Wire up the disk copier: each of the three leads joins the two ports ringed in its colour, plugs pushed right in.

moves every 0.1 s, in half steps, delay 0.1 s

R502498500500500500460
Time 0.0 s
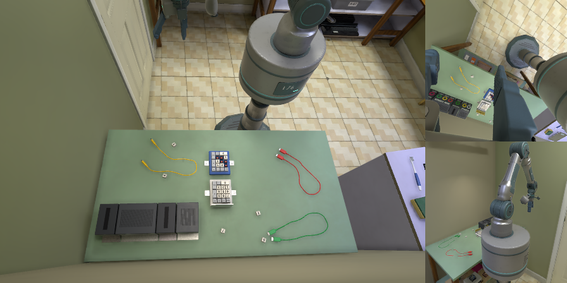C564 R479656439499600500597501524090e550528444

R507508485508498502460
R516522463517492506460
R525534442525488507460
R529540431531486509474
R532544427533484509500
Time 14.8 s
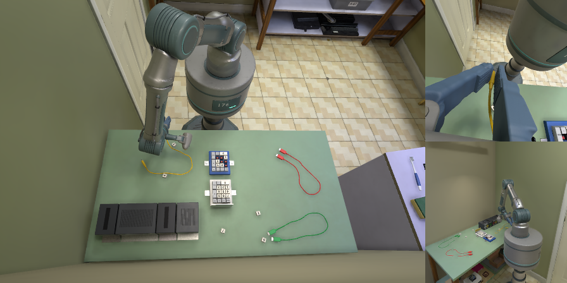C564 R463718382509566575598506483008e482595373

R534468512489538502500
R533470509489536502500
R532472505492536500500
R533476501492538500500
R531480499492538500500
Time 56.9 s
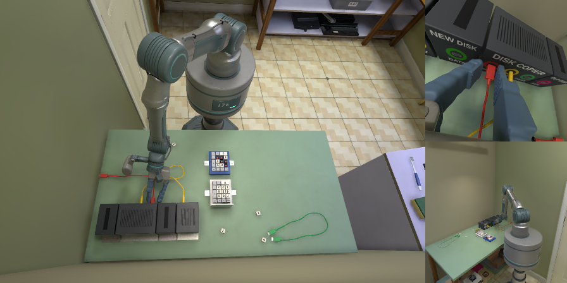C564 R449742294483563424402480505026e474611367

R501488506
R502464517
R498448526502498502500
R490448527509492506500
R480460524514486509500
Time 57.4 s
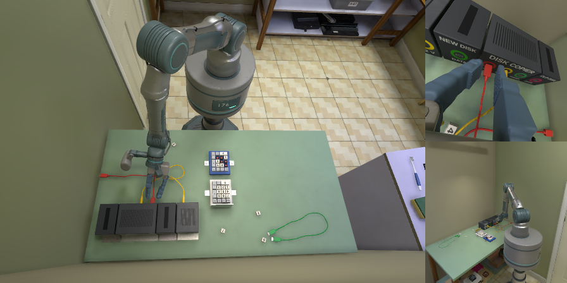C564 R448735298484564425402479503026e475605370

R473470523520482512500
R469480520521480515500
R465486519521480515500
R465492521523480517500
R463494521522480519500
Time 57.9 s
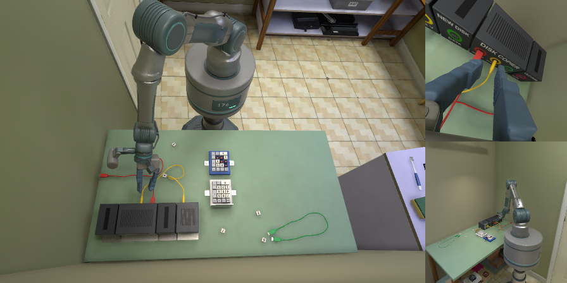C564 R440730303487575435407468481026e474596377

R461496518520482519500
R459500518520482519500
R461502518522484521500
R461502518522484523500
R462502516522484523500
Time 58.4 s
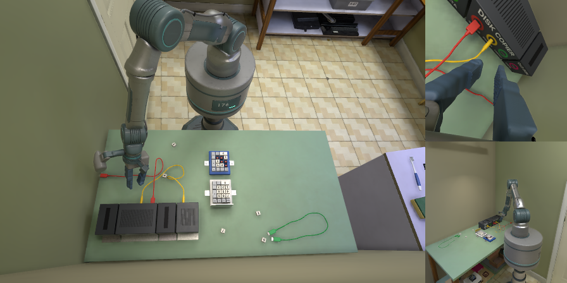C564 R429730307482584449419457459026e472595380

R462504516522486523500
R464504515522488523500
R466502515520488523500
R466502513520488521500
R466504517522488519500
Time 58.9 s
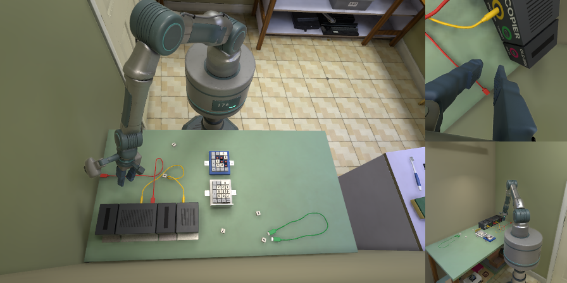C564 R419731310470588463436452440026e472597378

R464504517526486520500
R461504518528484522500
R459504518528484522500
R459506520526484522500
R458508522526482524500
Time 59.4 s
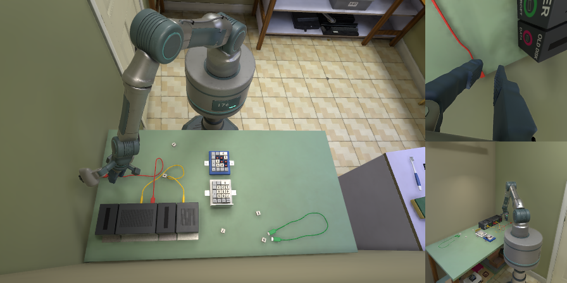C564 R408733314457588479455459421026e471601375

R458508522524482524500
R461508520524482524500
R463510521523480525500
R465514521523480525500
R465516519520482523500
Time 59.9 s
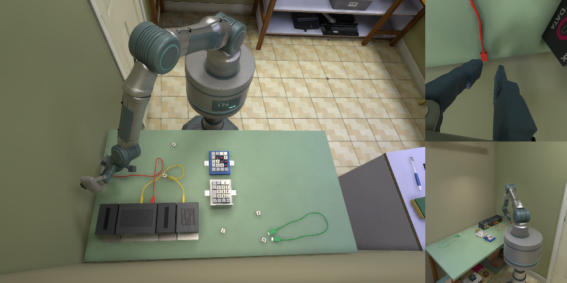C564 R397737319441580489478471407026e469608372

R470518518518484522500
R476518515514486519500
R483518511511490515500
R490524508508494510500
R497530505
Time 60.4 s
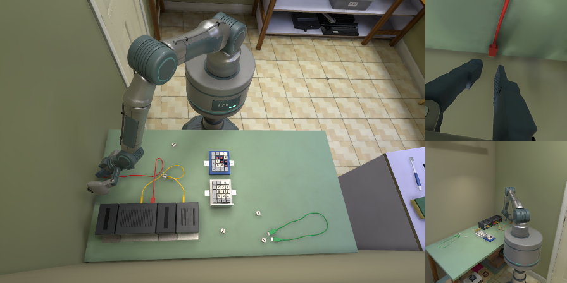C564 R389742322429570491494482402026e466616370

R502522502
R502506502
R502498502
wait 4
R503498503
hold
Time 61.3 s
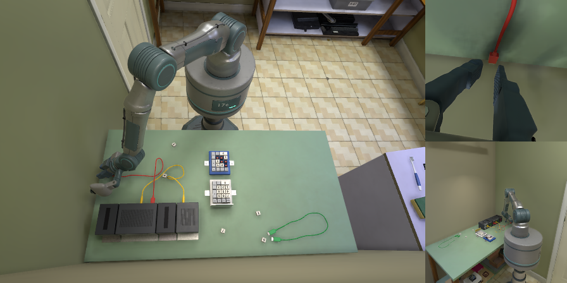C564 R389747323429570491495483402026e466621368

hold
hold
R498506498
R495514495
R497518497
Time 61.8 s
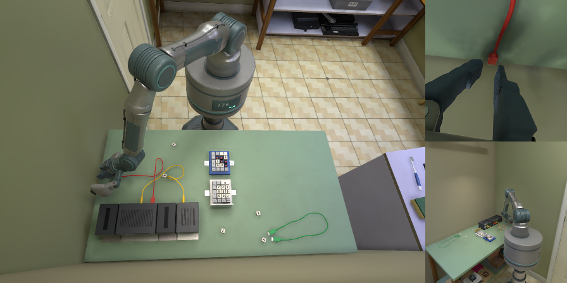C564 R389748322429570491495483402026e465622368

R500514502
R501514504
R502510502
hold
R502506502498498500500
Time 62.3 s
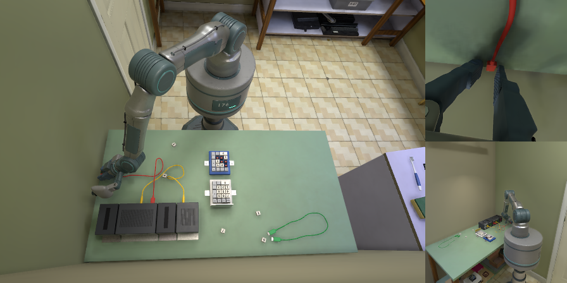C564 R388751322428569492495483402026e465626367

hold
hold
R506500501
R508496500
R510500502
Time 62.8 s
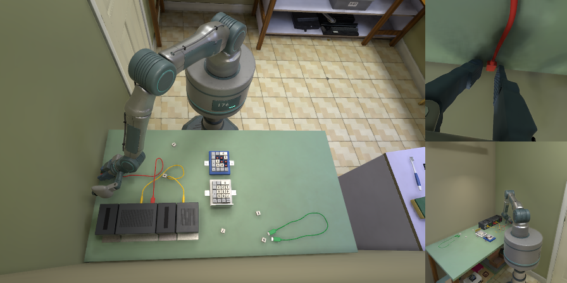C564 R389751322429569491496483402026e465626367

R508506502
R505508503
hold
hold
R506506501498500498474
hold
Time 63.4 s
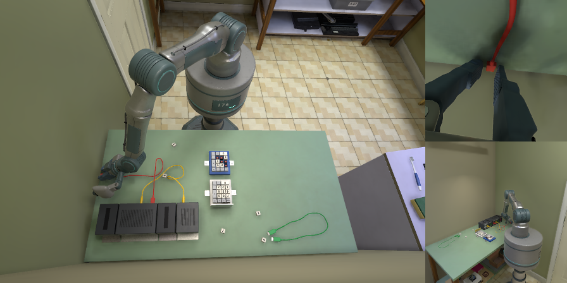C564 R389751322428569491496483401026e465626367

hold
R505506503
hold
hold
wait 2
R504484499
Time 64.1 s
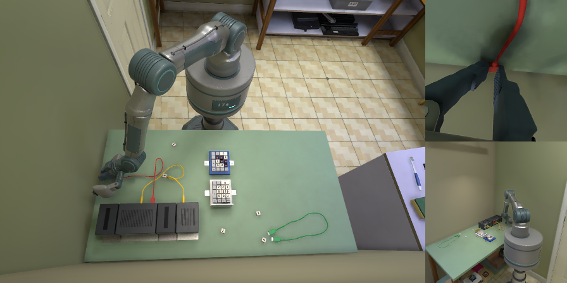C564 R389751322428569491496483402015e465626367

R507464497
R512448501498490498500
R522450503499478496500
R522460503499472494500
R520470500502468492500
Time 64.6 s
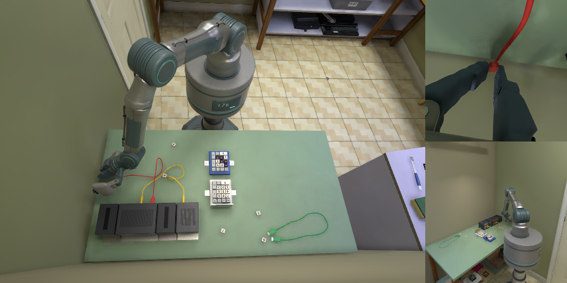C564 R392743321431571485504482402015e466616370

R519478498502466492500
R518482500501464494500
R518484500501464496500
R519486498501464496500
R520486494500464498500
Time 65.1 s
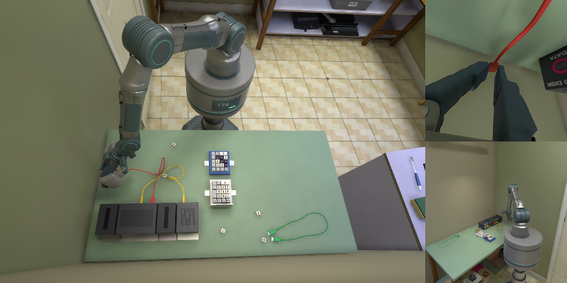C564 R397738321442574466533483407015e464607377

R520490492502462498500
R521490488502462498500
R521492486502464500500
R523494480500464500500
R526496475500462500500
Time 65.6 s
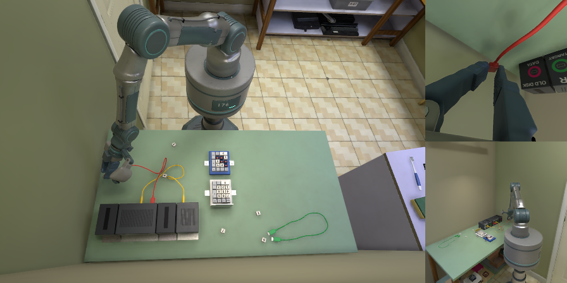C564 R402736318457576450562485423015e461604382

R526498475500462500500
R525500477498462500500
R525502481498464500500
R522502484498464498500
R519502488497462497500
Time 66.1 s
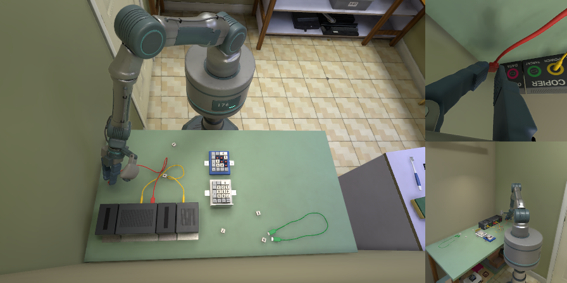C564 R408736311476575439584485448015e458606384

R516504491495462497500
R516504491495464497500
R514506491495464495500
R512506490493464494500
R510510490493466494500
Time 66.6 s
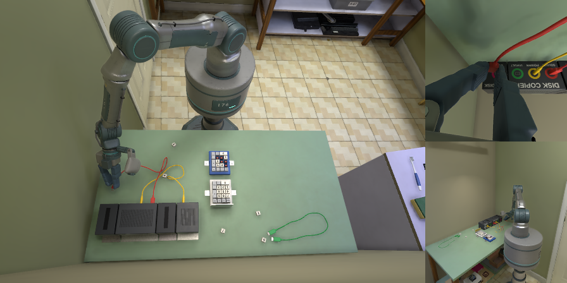C564 R412738307501573432596481480015e452612386

R508510490495474497500
R506508491497482497500
R506506491498488498500
R504506489498490498500
R504502480
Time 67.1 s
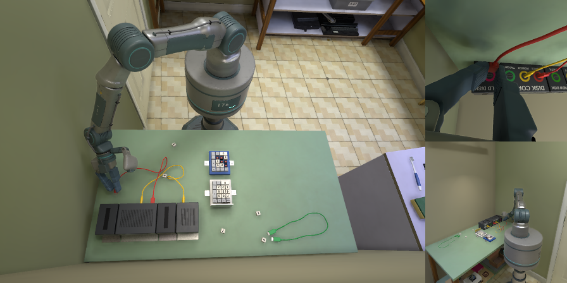C564 R414741304519571432597476502015e448622386

R501498476
R501496484
hold
R502496502
hold
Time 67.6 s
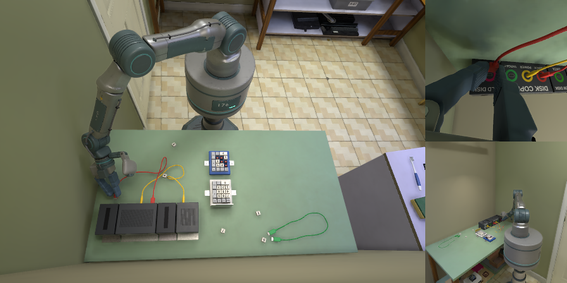C564 R414742300521570432597476505015e448625384

R502496500
R504496493498494500500
R505494487496490499500
R503494488
R502496492
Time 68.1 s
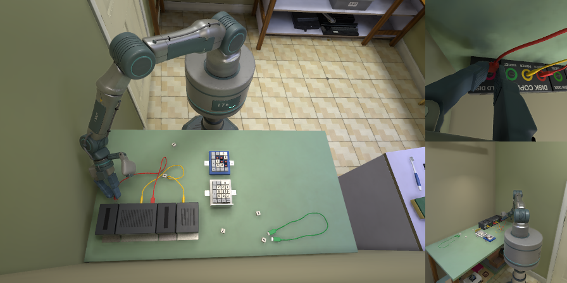C564 R414742298524569432596475509015e448627383

R501496494
R502498492
R502496490
R502496490
R502496490500500500500
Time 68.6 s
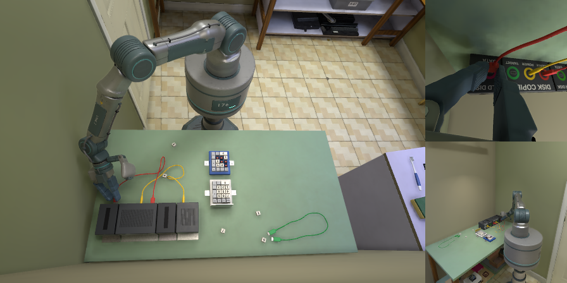C564 R414742295524569432596475509015e449628382

R502496492
hold
R500496498
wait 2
R502496492
R501496486
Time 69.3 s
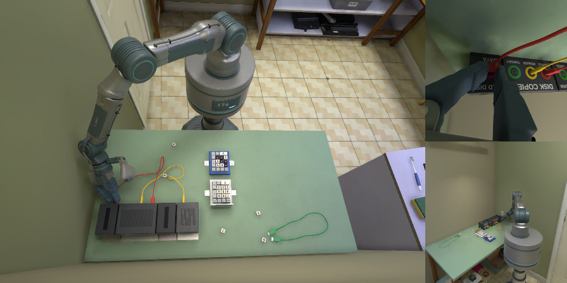C564 R414742294524569432596475509015e449629381

R502496480
R501496476
R503498478
hold
hold
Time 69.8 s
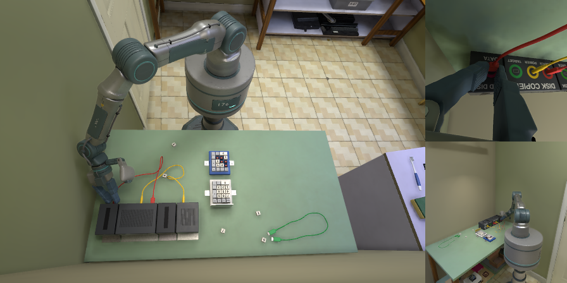C564 R414742292524570433596475509015e449630380

R504498480
hold
R505498479
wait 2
R503498478490500500500
R503500478484500499500
hold
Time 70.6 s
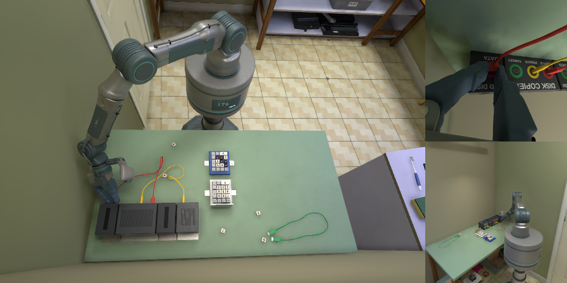C564 R414742292525567430596475510015e449631380

R502498480494500499500
hold
hold
R503498476
hold
R504498474
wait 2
R502498490
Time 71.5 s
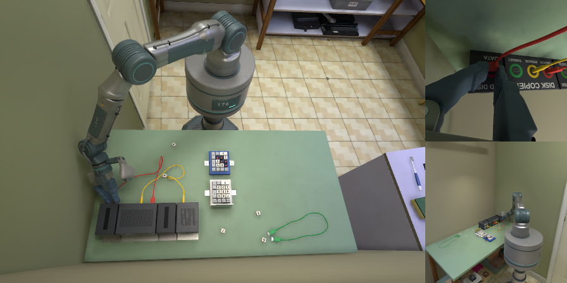C564 R414742292526565429596474511015e448633381

R501498504
R503498507
R503498507
hold
hold
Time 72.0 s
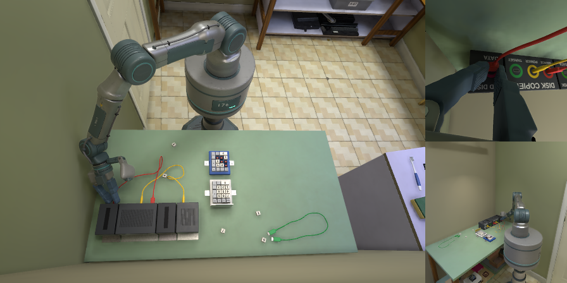C564 R414742292525564428596474511015e448632381

R503498505500498500511
hold
R503498507
hold
R500482508
R501458516
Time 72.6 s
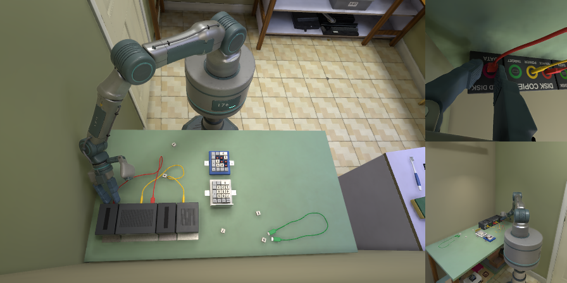C564 R414742293526564428596474511026e447632382

R511440523502506502500
R533436528503514505500
R559444521504522509500
R581456513504526509500
R597468505505526507500
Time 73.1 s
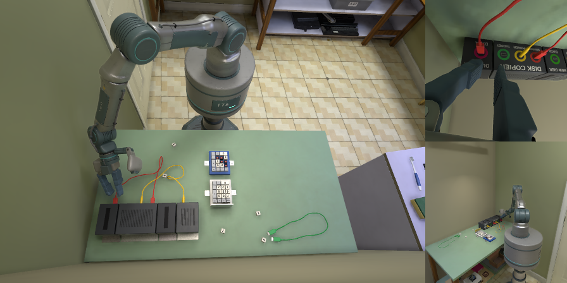C564 R422728298514566427598479499026e454612384

R603474498505526505500
R606478494503524503500
R606480492504522501500
R607482488502522500500
R607484486502520498500
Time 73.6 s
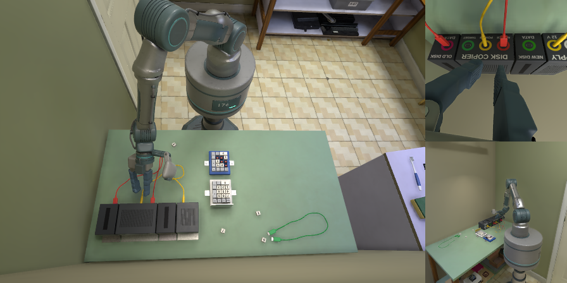C564 R450722297494569428595483476026e475594378

R606484484500520498500
R604484482500520498500
R607486480501518496500
R607486478499518496500
R606490476499518496500
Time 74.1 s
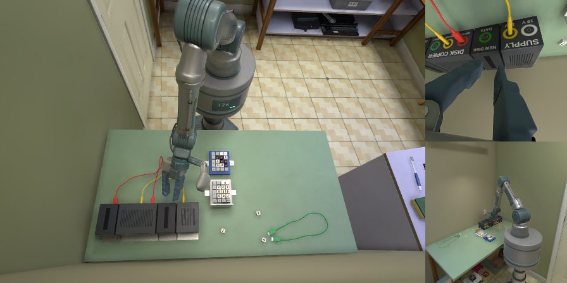C564 R479719292483570431589481459026e498587372

R606492474499516496500
R606496474499516496500
R604502471499518496500
R602510471499518496500
R603516469499518496500
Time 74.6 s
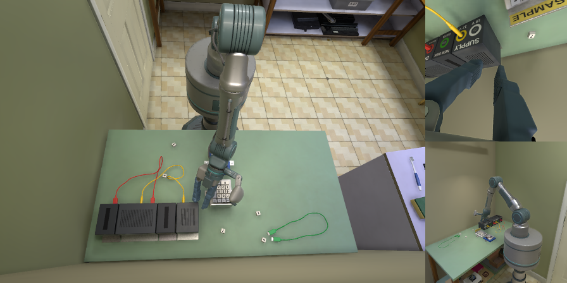C564 R507719284475571434580478445026e522587367

R601520469499518496500
R601522469500518498500
R599522468500518500500
R599524468500518500500
R597524468500520500500
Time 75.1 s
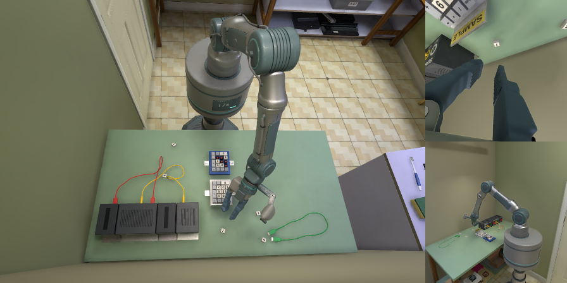C564 R535725275465572440569476432026e543597362

R597524468500522500500
R597526468500522502500
R597526468501522504500
R593526469501524504500
R586526474501524504500
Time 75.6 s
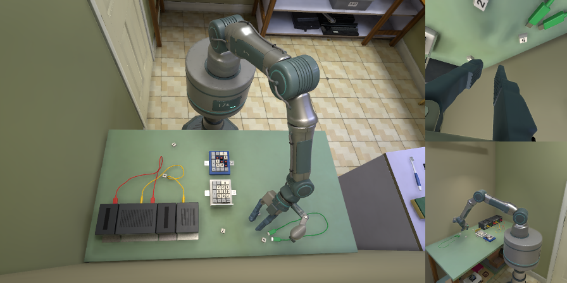C564 R561733266452572450554479418026e563615358

R575526477501520504500
R561522483499518504500
R546520487499514504500
R533522489499510504500
R520526494500508502500
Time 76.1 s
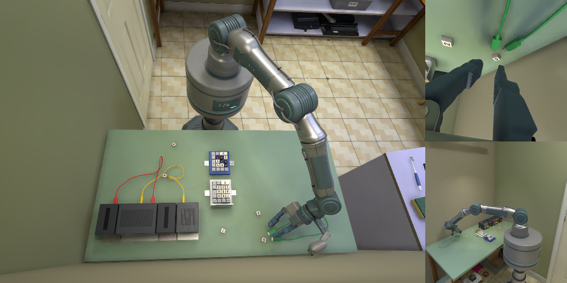C564 R579740261440570461539483410026e575643357

R508530500
R498524502
hold
R496498501
hold
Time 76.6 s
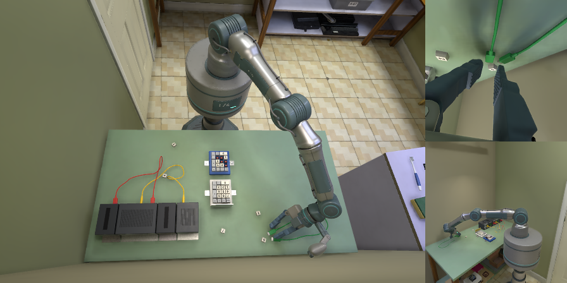C564 R581746260439570462537483409026e577657357

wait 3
R493496503
R493496505
hold
hold
R499506506
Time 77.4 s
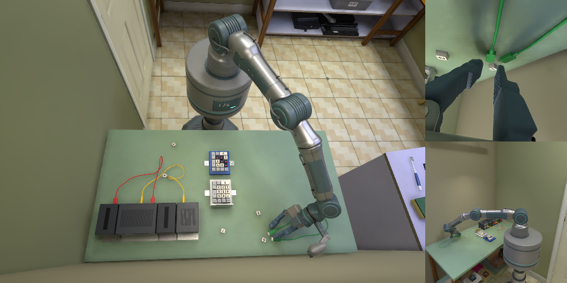C564 R581746260439570462537483409026e577656357

R500514508
R498518508
R497516505
R495514503
R497510503
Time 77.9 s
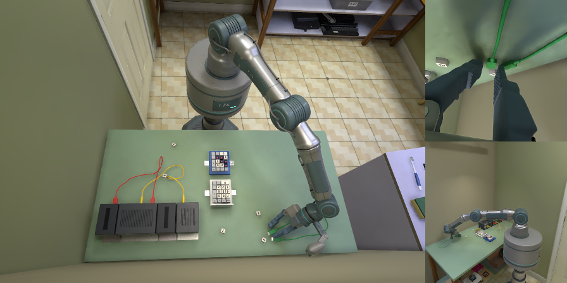C564 R581750261439570462537483409026e577660357

hold
hold
R497502503500500500474
hold
hold
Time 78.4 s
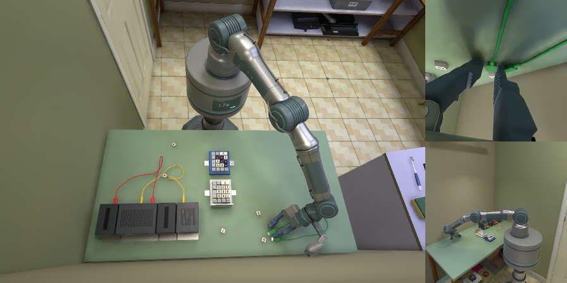C564 R581751261439569462537483409026e577662357

R498502502498500498500
R498500502
hold
hold
hold
R498478502
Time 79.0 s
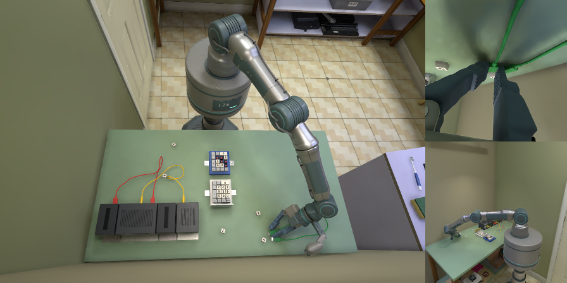C564 R581752261439570462537483409015e577662357

R500456502
R503430513502498498500
R505416526504496499500
R509404533505496497500
R510400539507496497500
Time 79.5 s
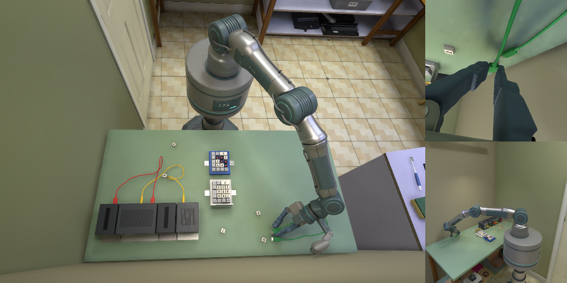C564 R582739263440570462539484409015e578645358

R510396541507496497500
R510394541506496499500
R509392543506496499500
R509394545504494499500
R508394547504494499500
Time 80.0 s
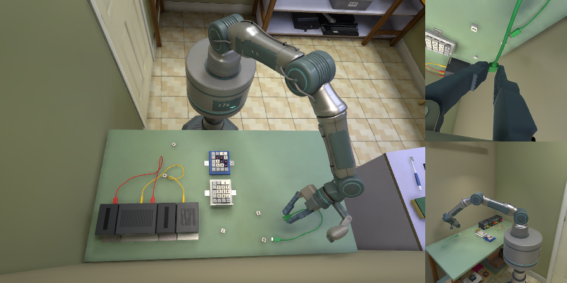C564 R585712274443573462543487411015e577615366

R508394547504494499500
R507394544504496499500
R504394546504496499500
R504394548504494499500
R502396547502494498500
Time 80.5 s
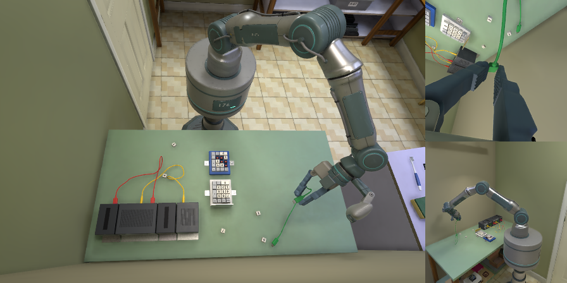C564 R587685286447575461548489413015e572591379

R500396549502494498500
R500396549502494498500
R498396549502494500500
R493396550502494500500
R491398549502494500500
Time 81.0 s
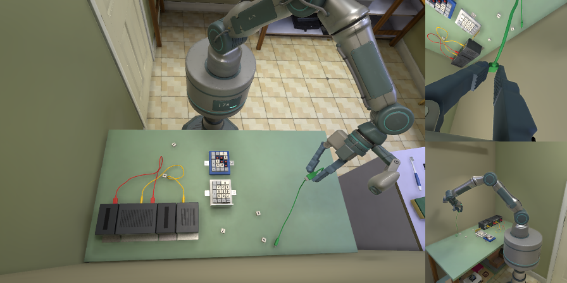C564 R588657299450576459554490416015e564574395

R487398552502494498500
R483398552502494498500
R479398551502494500500
R472402551502494500500
R467404550502494500500
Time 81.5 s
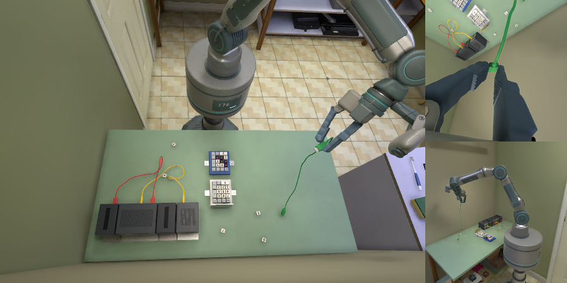C564 R584630313453577457559491420015e554562411

R456406550502494500500
R447410548502494502500
R431422544502494502500
R418434539502494502500
R405446535503494503500
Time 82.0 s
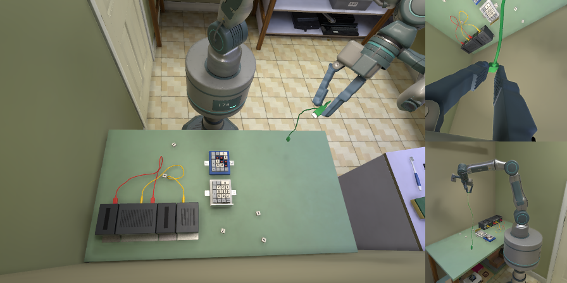C564 R572607325456577455565493424015e540554427

R397456531503496503500
R392466526501496504500
R391472523501496504500
R389478521501496504500
R388484519501496504500
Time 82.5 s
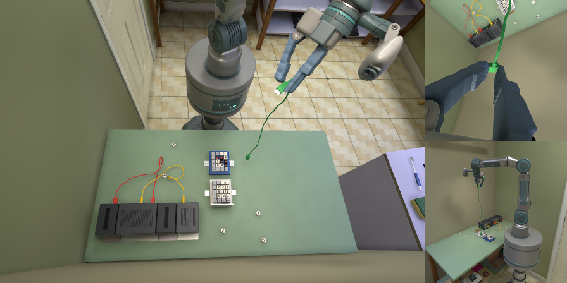C564 R545597333456577454569496428015e525551443

R388490517501496506500
R396494516
R434498510499500504500
hold
R500498500
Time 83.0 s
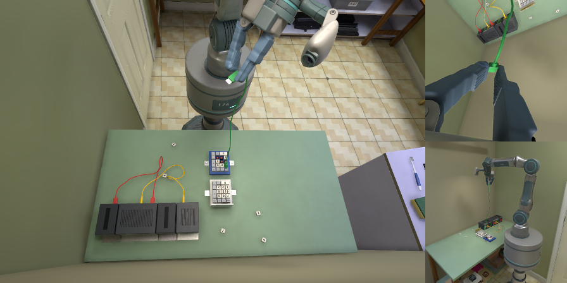C564 R518595336455576453571498430015e521552457

hold
hold
hold
hold
R502500502
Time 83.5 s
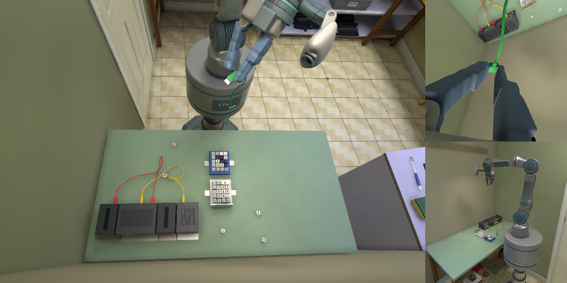C564 R518595336454576453571499429015e521552456

hold
hold
R499498504
hold
hold
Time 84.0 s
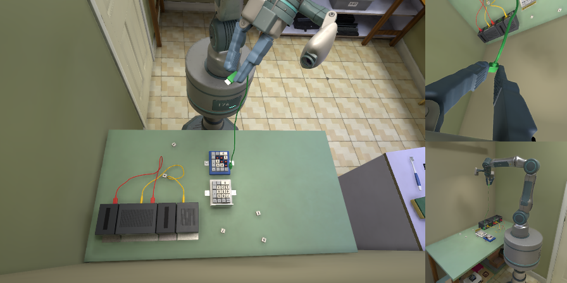C564 R519595336454576453571499429015e521552456

R454500506500498502500
R406504510499496504500
R382510513499496506500
R384516514499496506500
R390522509500496508500
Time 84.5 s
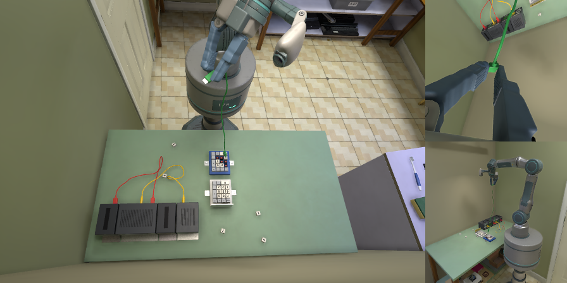C564 R503596337454575452573500431015e523553462

R392528505500496508500
R395538504498496508500
R399550503498496508500
R411564497498494508500
R424578492499492506500
